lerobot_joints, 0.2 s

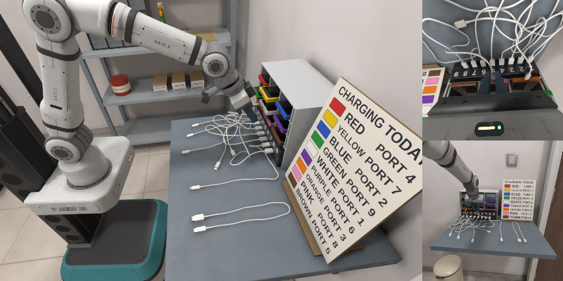R joints -1 17 99 5 35 -9, 674 16 98, 50 5 -86, -10 99 0, 11. Torso joints 321. Camera 559 -555 508, -3 75 -66, 100 0 -5
{"j1.pos": -0.6, "j2.pos": 16.6, "j3.pos": 98.6, "j4.pos": 4.5, "j5.pos": 34.6, "j6.pos": -8.5, "grip.pos": 10, "t1.pos": 321.3}

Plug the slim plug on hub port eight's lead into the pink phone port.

{"j1.pos": -0.6, "j2.pos": 17.2, "j3.pos": 97.9, "j4.pos": 4.4, "j5.pos": 34.7, "j6.pos": -8.3, "grip.pos": 0, "t1.pos": 321.3}
